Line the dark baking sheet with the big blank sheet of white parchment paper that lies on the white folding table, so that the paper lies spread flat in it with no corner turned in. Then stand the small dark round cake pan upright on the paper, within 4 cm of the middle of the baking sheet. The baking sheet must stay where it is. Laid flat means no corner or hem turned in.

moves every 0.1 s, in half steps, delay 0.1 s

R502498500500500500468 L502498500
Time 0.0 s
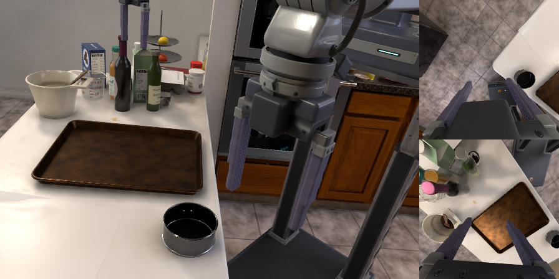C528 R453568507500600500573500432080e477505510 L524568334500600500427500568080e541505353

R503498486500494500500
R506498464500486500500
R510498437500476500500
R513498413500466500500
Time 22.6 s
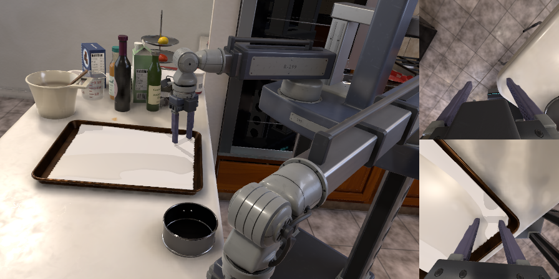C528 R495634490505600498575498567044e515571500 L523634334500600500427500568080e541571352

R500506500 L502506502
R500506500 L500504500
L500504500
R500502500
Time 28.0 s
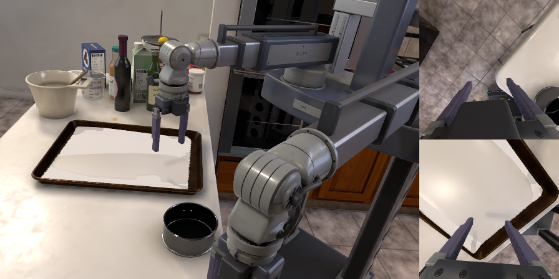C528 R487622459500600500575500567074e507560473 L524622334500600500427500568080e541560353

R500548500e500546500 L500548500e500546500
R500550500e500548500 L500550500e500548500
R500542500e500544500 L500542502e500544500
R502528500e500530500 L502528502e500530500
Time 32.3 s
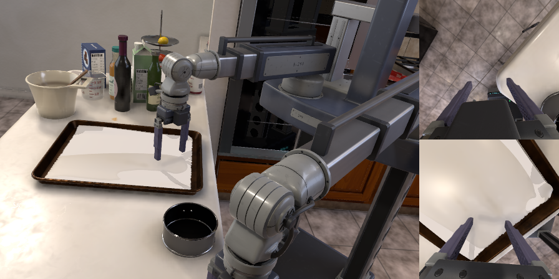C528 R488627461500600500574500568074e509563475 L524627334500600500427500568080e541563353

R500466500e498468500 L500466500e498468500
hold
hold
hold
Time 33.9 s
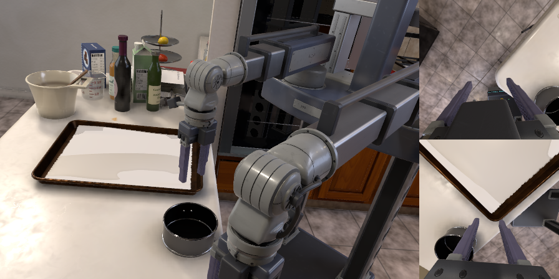C528 R506622419500600501574500568046e522559439 L524622334500600500427500568080e541559353

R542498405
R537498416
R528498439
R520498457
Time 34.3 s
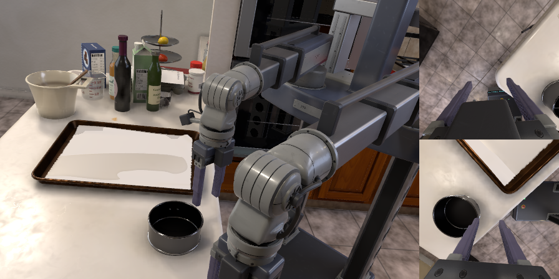C528 R514622402500600501574500568046e527559423 L524622334500600500427500568080e541559353

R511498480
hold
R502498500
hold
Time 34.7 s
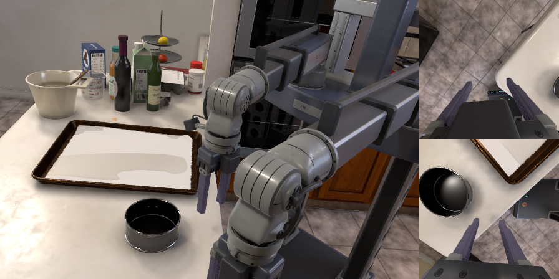C528 R515622399500600500574500568046e528559421 L524622334500600500427500568080e541559353

hold
R459498501
R422498499
R412498499
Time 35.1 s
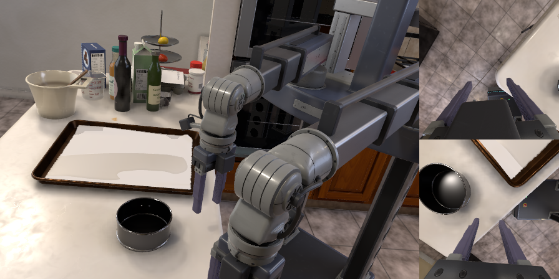C528 R508622399500600500574500568046e521559420 L524622334500600500427500568080e541559353

R433498499
R463496500
hold
hold
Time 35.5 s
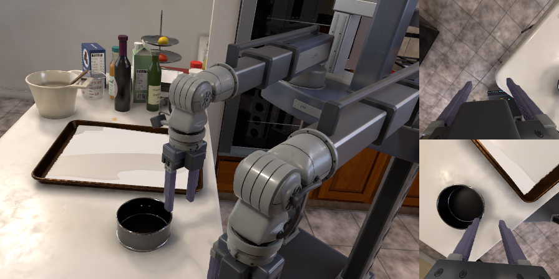C528 R498622398500600500574500568046e513559419 L523622334500600500427500568080e541559353

hold
hold
R470498504
R446498504
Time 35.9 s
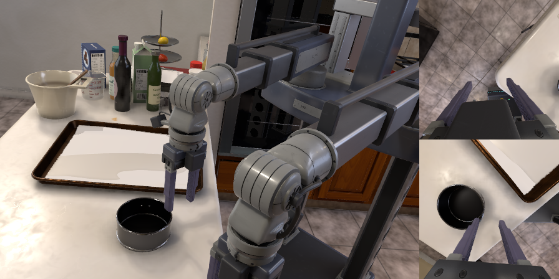C528 R497622399500600500574500568046e511559419 L524622334500600500427500568080e541559353

R454498504
hold
hold
hold
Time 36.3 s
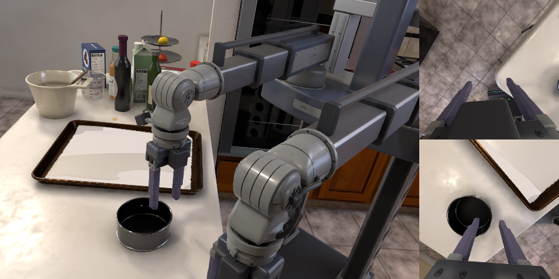C528 R491622399500600500574500568046e506559419 L524622334500600500427500568080e541559353

hold
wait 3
R500500502 L500500500
R500502502 L500502500
R500504500 L500504502
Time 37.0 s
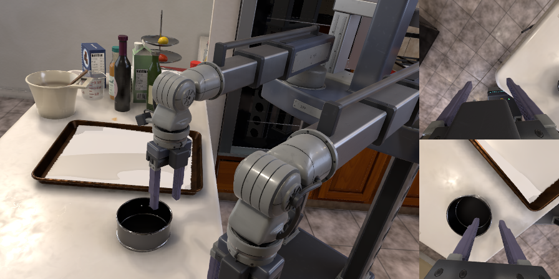C528 R491622399500600500574500568046e506560419 L523623334500600500427500568080e541560353

R502504500 L502504502
R502506500 L502506502
R502506502 L502506500
R500508502 L502508500
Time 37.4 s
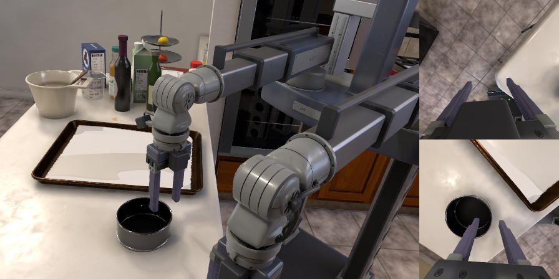C528 R491624399500600500574500568046e506561419 L523624334500600500427500568080e541561353

R500508502 L500508500
R502508500 L500508502
R502508500 L500508502
R502508500 L502508502
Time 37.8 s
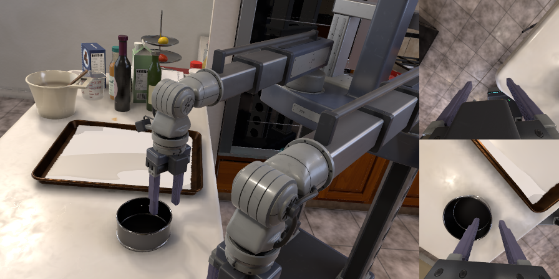C528 R491626399500600500574500568046e506563419 L523626334500600500427500568080e540563353

R500508502 L502508500
R500508502 L502508500
R500508500 L500506500
R502506500 L500506500
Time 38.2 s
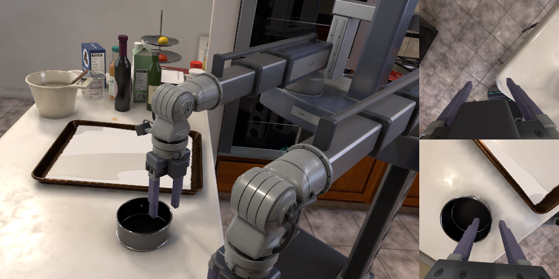C528 R491628399500600500574500568046e506566419 L523628334500600500427500568080e541566353

R502506500 L500504502
R502504502 L502504502
R500504502 L502504502
hold
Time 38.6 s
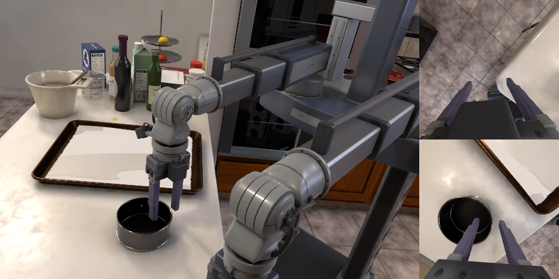C528 R491630399500600500574500568046e506567419 L523630334500600500427500568080e541567353

R500500500 L500500500
R502500500
hold
L502498502
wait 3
R500498502500500500460
R500498502500500500460
R500498500500500500460
R502498500
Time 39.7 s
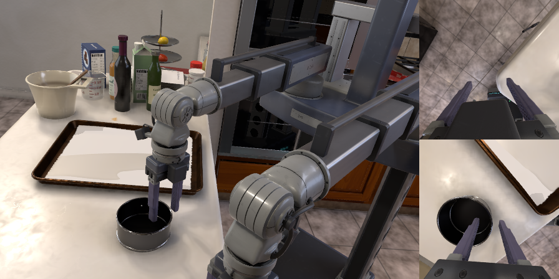C528 R491630399500600500574500568046e506567419 L523630334500600500427500568080e541567353

hold
R502498502500500500462
hold
hold
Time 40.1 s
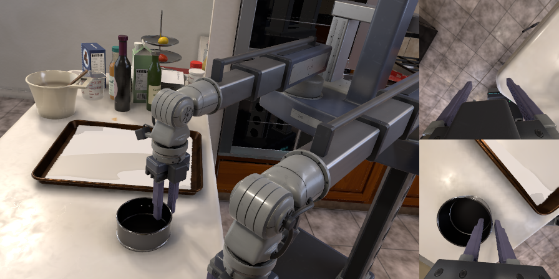C528 R491630399500600500574500568015e506567419 L523630334500600500427500568080e541567353

hold
hold
hold
hold
R502494500 L502494500
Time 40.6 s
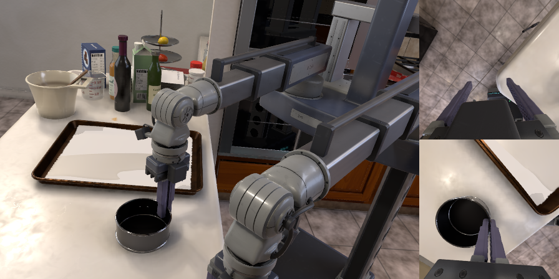C528 R491630399500600500574500567004e506567419 L523630334500600500427500568080e541567353

R502482500e500486500 L502482500e500486500
R500466500e500468502 L500466500e500468500
R500452500e500458502 L500452502e500458500
R500448502e502452502 L502448502e500452500
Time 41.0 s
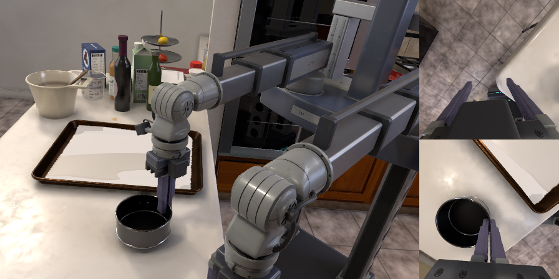C528 R491625399500600500574499568004e506562419 L523625334500600500427500568080e541562353

R502456502e502458502 L502456502e500458500
R502472502e502476502 L502472500e500476500
hold
hold
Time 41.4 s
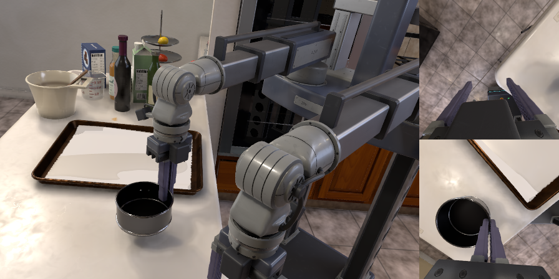C528 R491619399500600500574500568004e506556419 L524619334500600500427500568080e541556353

R499498504
R495498523
R487498550
R478498579498500502500
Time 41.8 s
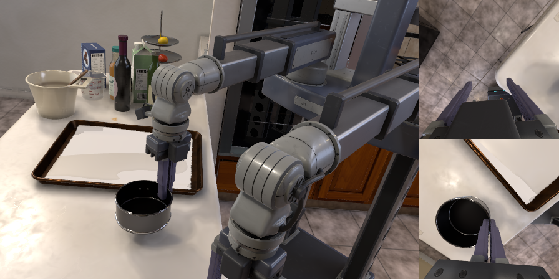C528 R490619403500600500574500567004e505556423 L524619334500600500427500568080e541556353

R472498598
R470498608
R467498610
R467498610
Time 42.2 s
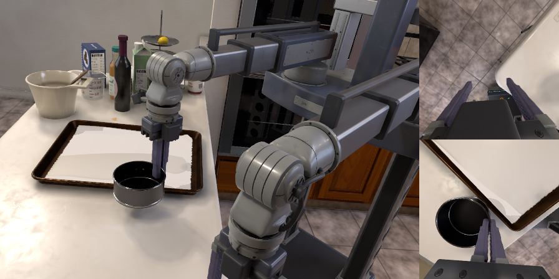C528 R483619424500600499574501568004e501556442 L524619334500600500427500568080e541556353

R468498608
R470498608
R470498608
R470498608
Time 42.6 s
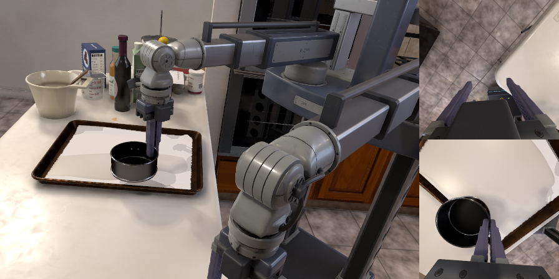C528 R477619446500600499574501568004e497556462 L524619334500600500427500568080e541556353

R468498608
R472498598
R475498585
R482498564
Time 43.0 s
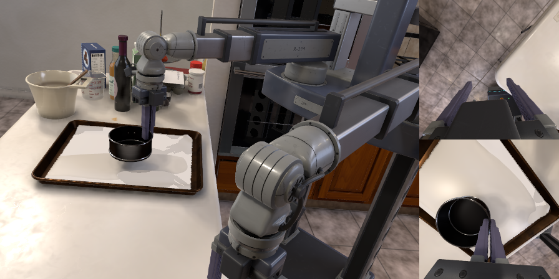C528 R470619466500600499574501568004e493556478 L524619334500600500427500568080e541556353

R488498544
R495498523
R498498510
hold
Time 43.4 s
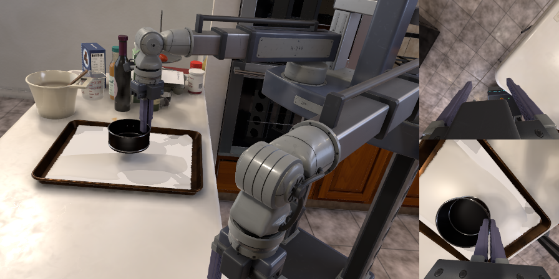C528 R469619472500600500574500568004e491556483 L524619334500600500427500568080e541556353

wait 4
R502498498
hold
hold
hold
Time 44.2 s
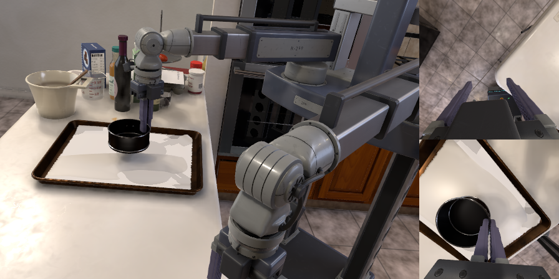C528 R469619472500600500574500568004e492556483 L524619334500600500427500568080e541556353

R500502500 L500502500
R500516500e498518498 L500516500e500518500
R502532500e498534498 L500532500e500534500
R502540500e500544498 L502542500e500544500
R502536500e498538498 L502536500e500538500
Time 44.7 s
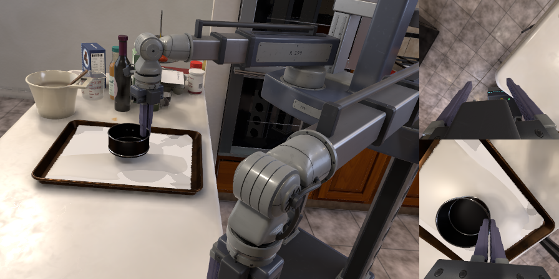C528 R469625472500600500574500568004e492562483 L523625334500600500427500568080e541562353

R500522500e498524498 L502522500e500524500
hold
hold
R502496500
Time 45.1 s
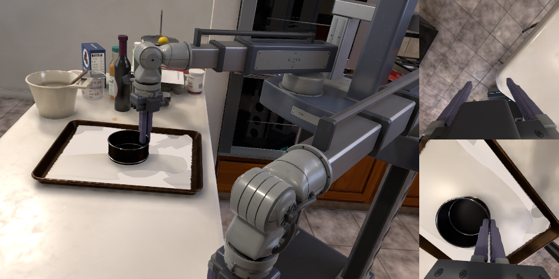C528 R469628472500600500574500568004e491565483 L523628334500600500427500568080e541565353

hold
R502500500 L500500502
R502502500 L500502502
R502504500 L502504500
R500502500 L502504500
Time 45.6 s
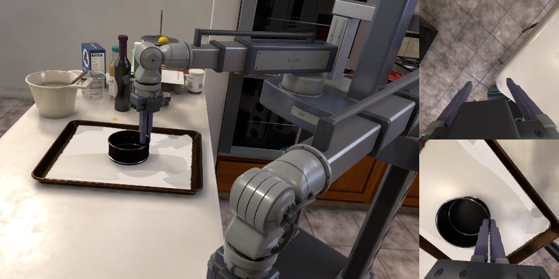C528 R469629472500600500574500568004e492566483 L523629334500600500427500568080e540566353

R500500500
hold
hold
R502498500500500500536
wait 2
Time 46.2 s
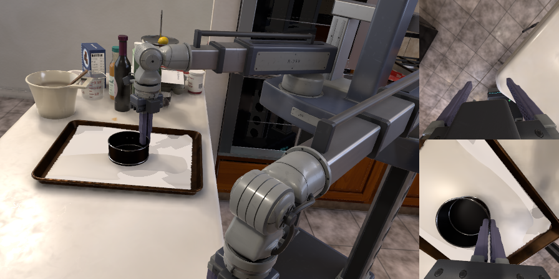C528 R469629472500600500574500568006e491566483 L523629334500600500427500568080e541566353

hold
hold
hold
hold
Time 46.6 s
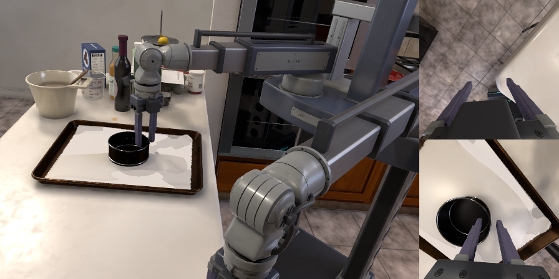C528 R469629472500600500574500568040e492566483 L523629334500600500427500568080e541566353

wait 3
L502498500
R500490500e498492500 L502490500e500492500
R500476500e498478500 L502476500e500478500
R502460500e498464500 L500460500e500464500
R502448500e500456500 L500448500e500456500
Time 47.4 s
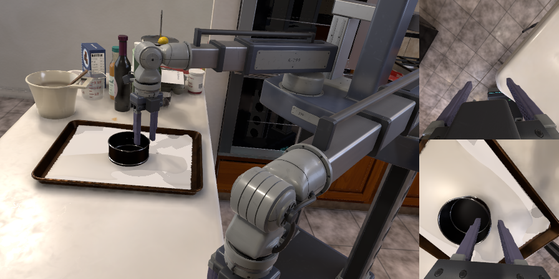C528 R469626472500600500574500568040e491562483 L523626334500600500427500568080e541562353

R502438500e500452500 L500438500e500452500
R500438500e498452500 L502438500e500452500
R502438500e498454500 L502438500e500454500
R502438500e498454500 L502438500e500454500
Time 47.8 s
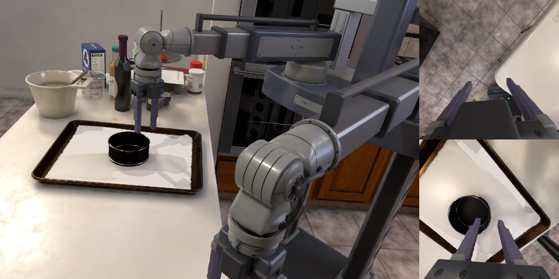C528 R469616472500600500574500568040e491552483 L523616334500600500427500568080e541552353

R502436500e500454500 L502436500e500454500
R500438500e498454500 L502438500e500454500
R500438500e498452500 L500438500e500452500
R502438500e498452500 L500438500e500452500
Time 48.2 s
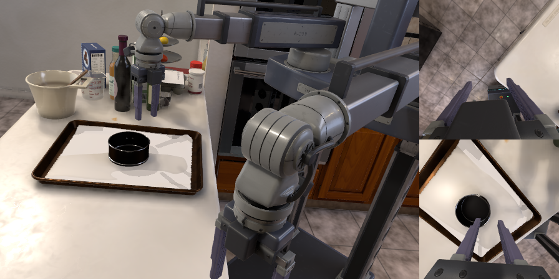C528 R469606472500600500574500568040e491542483 L524606334500600500427500568080e541542353

R502442502e500452500 L500442500e500452500
R502454500e498456500 L502454500e500456500
R500470500e498472500 L502470500e500472500
hold
